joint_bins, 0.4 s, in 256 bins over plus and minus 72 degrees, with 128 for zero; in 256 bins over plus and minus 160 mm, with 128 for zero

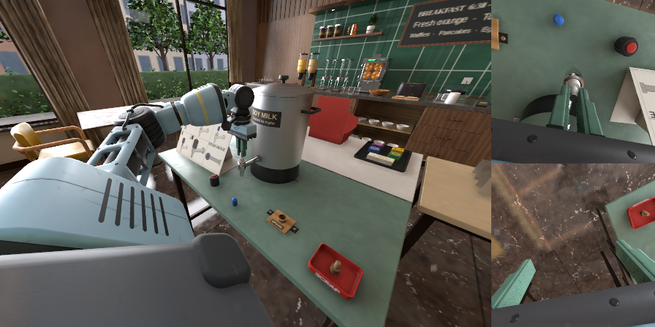R joints 154 27 -83 93 -59 108 -108, 448 -113 355, 0 0 -100, 0 100 0, 110. L joints -17 101 59 84 96 -100 17, 460 584 182, 0 1 -100, -23 97 1, 11. Torso joints 332. Camera 184 78 476, 43 74 -51, 86 -50 0

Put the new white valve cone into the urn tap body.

128 128 128 128 128 128 128 255 127 127 127 129 128 130 128 0 128
